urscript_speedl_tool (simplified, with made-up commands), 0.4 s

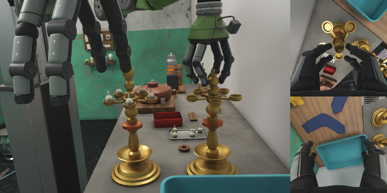R -70 49 288, 0 100 0, 31 0 95, 126, tips 18 -74 147, 18 74 147, -18 74 147, -18 -74 147. L 149 139 639, 0 100 0, -89 0 -45, 33, tips 19 25 147, 18 -24 147, -18 -23 146, -18 24 146. Base. Camera 391, -2 27 96, 100 6 0

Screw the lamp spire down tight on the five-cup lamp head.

right: speedl(in_tool([0.000, 0.000, 0.000, 0.00, 0.00, 0.00]), a=5)
right: rq_move(0)
right: set_thumb([0.000, 0.000, 0.000])
right: set_index([0.000, 0.000, 0.000])
right: set_middle([0.000, 0.000, 0.000])
right: set_ring([0.000, 0.000, 0.000])
left: speedl(in_tool([0.010, 0.026, 0.002, 0.00, 0.00, -1.62]), a=5)
left: rq_move(187)
left: set_thumb([0.000, 0.000, 0.000])
left: set_index([0.000, 0.000, 0.000])
left: set_middle([0.000, 0.000, 0.000])
left: set_ring([0.000, 0.000, 0.000])
set_base([0.000, 0.000, 0.000])
